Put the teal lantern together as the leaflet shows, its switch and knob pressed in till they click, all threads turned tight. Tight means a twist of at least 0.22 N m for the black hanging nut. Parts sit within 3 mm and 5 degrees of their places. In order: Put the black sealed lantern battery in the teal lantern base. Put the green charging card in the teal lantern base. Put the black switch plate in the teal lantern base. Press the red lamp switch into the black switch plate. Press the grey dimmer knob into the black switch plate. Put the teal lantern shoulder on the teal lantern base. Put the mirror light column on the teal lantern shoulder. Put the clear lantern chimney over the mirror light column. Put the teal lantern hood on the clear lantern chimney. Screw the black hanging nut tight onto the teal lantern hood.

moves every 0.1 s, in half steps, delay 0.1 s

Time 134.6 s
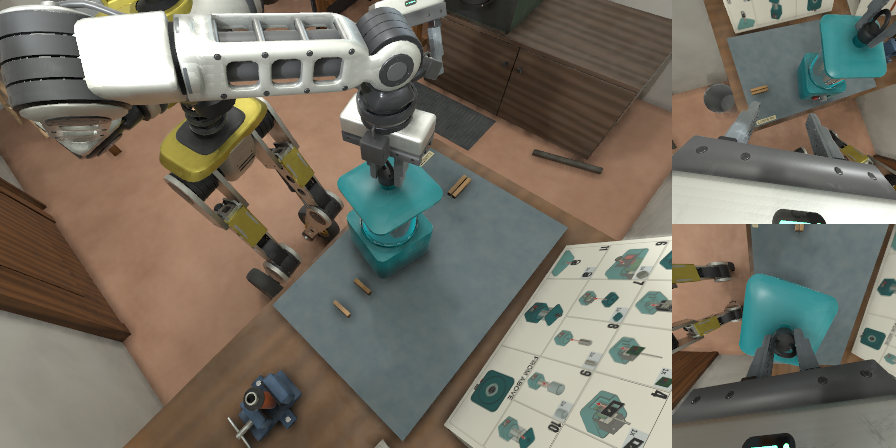C561 R509611328500600500585500448028e440540313 L526609376516582445404500473065e524605465

hold
R500500500500500500515
hold
hold
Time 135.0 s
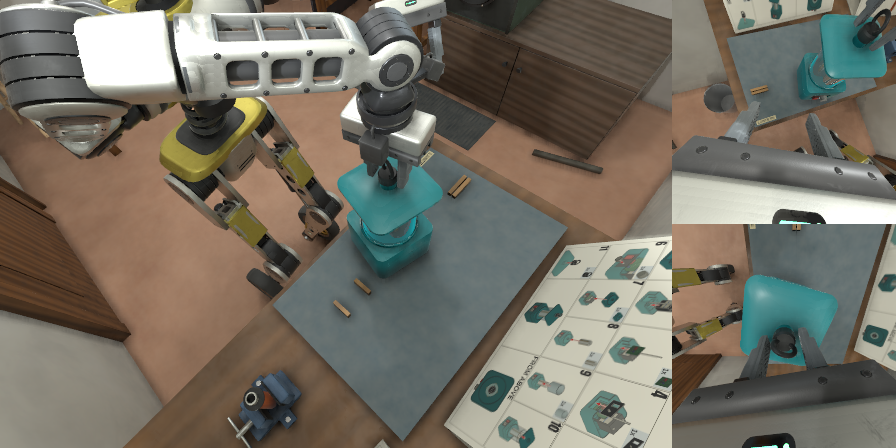C561 R509611328500600500585500447043e440540313 L526609376516582445404500473065e524605465

hold
R500500500500474500500
R500500500500430500500
R500500500500400500500
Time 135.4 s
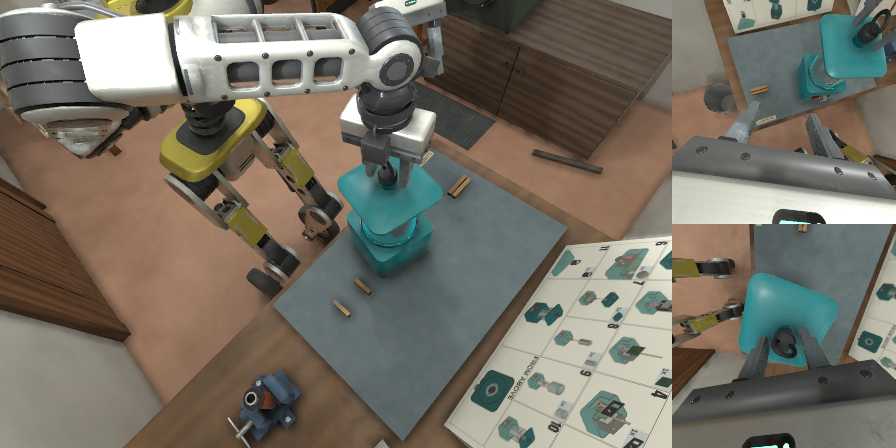C561 R509611328500600500598500480043e440542311 L526609376516582445404500473065e524605465

R500500500500390500500
R500502500500388500500
R501500498500390500500
R500500500500390500500
